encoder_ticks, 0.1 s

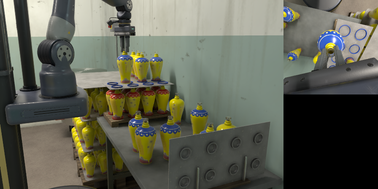R joints -30 20 88 0 72 1, 413 200 432, 0 -1 -100, -48 87 0, 20. Torso joints 472. Base. Camera 25 -1059 504, 35 91 -23, 93 -36 -1
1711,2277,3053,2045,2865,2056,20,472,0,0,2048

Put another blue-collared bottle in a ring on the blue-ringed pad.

1663,2344,2957,2050,2891,2055,0,472,0,0,2048
